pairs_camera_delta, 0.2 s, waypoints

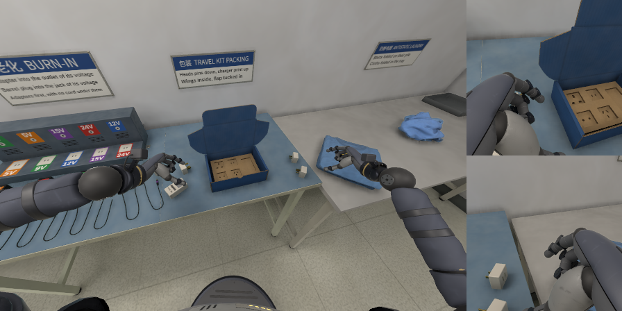R 397 16 649, -51 20 84, 38 -82 43, 52, tips 15 1 125, 15 93 126, 6 44 74, -10 40 66, -21 39 60. L -175 56 529, 64 40 65, 26 69 -67, 51, tips 15 -2 124, 15 -91 126, 6 -44 74, -10 -40 66, -21 -39 60. Head 1 46. Camera 587, 0 -70 -72

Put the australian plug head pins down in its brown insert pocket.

R: position x=-28 y=+21 z=+13 rotation rx=-3.7 ry=-9.8 rz=+10.7 grip=+1 thumb thumb_x=+0 thumb_y=+0 thumb_z=+0 index index_x=+0 index_y=+0 index_z=+0 middle middle_x=+0 middle_y=+0 middle_z=+0 ring ring_x=+0 ring_y=+0 ring_z=+0 little little_x=+0 little_y=+0 little_z=-1 | L: position x=+0 y=+0 z=+0 grip=-1 thumb thumb_x=+0 thumb_y=+0 thumb_z=+1 index index_x=+0 index_y=+0 index_z=+0 middle middle_x=+0 middle_y=+0 middle_z=+0 ring ring_x=+0 ring_y=+0 ring_z=+0 little little_x=+0 little_y=+0 little_z=+0 | head pan=-0.3 tilt=+0.0
